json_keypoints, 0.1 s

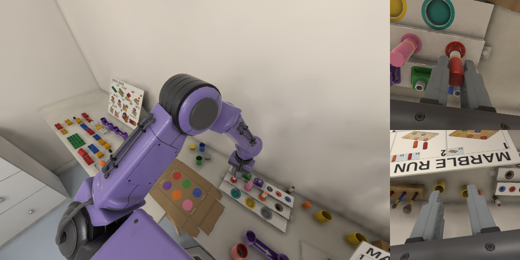R 417 -339 319, 0 1 -100, -18 98 1, 33. L 497 70 86, 0 0 -100, 3 100 0, 20. Base. Head 35 42. Camera 119 48 656, 61 43 -67, 57 -82 0
{"right": {"points": [416.7, -340.1, 439.1, 421.7, -365.0, 318.9, 412.0, -313.2, 319.3]}, "left": {"points": [496.3, 70.1, 205.9, 497.4, 90.1, 85.9, 496.0, 50.1, 85.9]}, "base": [0.0, 0.0, 0.000], "head": [0.610, 0.732]}

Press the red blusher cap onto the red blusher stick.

{"right": {"points": [416.9, -339.8, 439.3, 421.8, -364.6, 319.1, 412.2, -312.9, 319.6]}, "left": {"points": [496.1, 70.3, 184.1, 497.0, 80.2, 64.1, 496.3, 60.2, 64.1]}, "base": [-0.1, 0.0, 0.000], "head": [0.607, 0.732]}
